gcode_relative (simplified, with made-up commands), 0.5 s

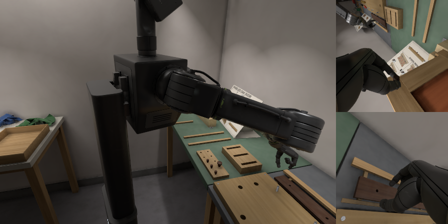R 571 -278 113, -9 -12 -99, 77 -63 1, 19, tips 13 17 105, 13 61 105, 5 37 62, -9 34 55, -18 33 50. L 639 391 279, 82 -11 -57, 25 95 17, 1, tips 13 -31 105, 13 -51 105, 6 -38 53, -8 -36 47, -19 -35 43. Base. Camera -176 -585 640, 43 81 -39, 88 -47 0

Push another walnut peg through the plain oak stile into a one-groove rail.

T1 G91 G1 X0.0 Y0.0 Z0.0 A0.0 B0.0 C0.0 S19.5
T2 G91 G1 X-0.7 Y-0.2 Z0.1 A0.0 B0.0 C0.0 S0.0
